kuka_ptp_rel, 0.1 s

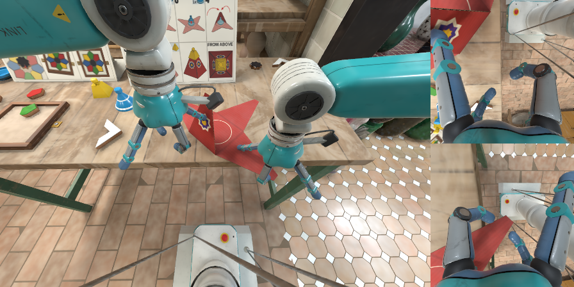R joints 44 31 -78 102 55 -89 -55, 295 -143 828, -12 -13 -98, -71 70 -1, 36, tips 0 -25 111, 96 0 109, 0 25 111, -102 0 102. L joints 51 27 -69 107 -121 98 -51, 328 95 913, -6 8 -100, -70 -71 -1, 36, tips 0 25 111, 95 0 110, 0 -25 111, -95 0 110. Torso joints 577. Base. Head 0 55. Camera 148 0 1160, 57 0 -82, 0 -100 0

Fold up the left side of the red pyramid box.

R: GRIP(36.3)
L: PTP_REL {A1 -0.01, A2 -1.11, A3 -0.61, A4 -2.67, A5 -0.60, A6 -1.31, A7 -1.10}
L: GRIP(36.4)
L: SET_index({index_x 1.6, index_y 0.0, index_z -1.4})
